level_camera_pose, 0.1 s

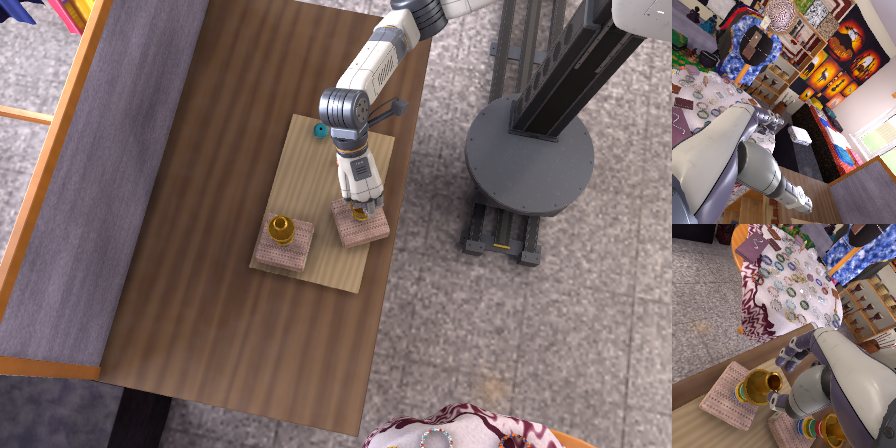R 78 1183 389, -1 100 0, 34 0 -94, 34, tips 15 22 125, 24 71 126, 6 71 125, -10 40 67, -21 40 59. L 621 858 243, -98 20 -6, -6 2 100, 96, tips 15 12 123, 21 -106 124, 4 -106 125, -13 -107 122, -28 -104 102. Camera 1409, 2 96 26, 100 -2 0
R520796347499600500534500406034t500500500i500500500m500500500r500500500l500500500 L655714311402520494494502600096t500500500i500500500m500500500r500500500l500500500

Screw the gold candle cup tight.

R520797347499600500547500412034t500499500r500500499
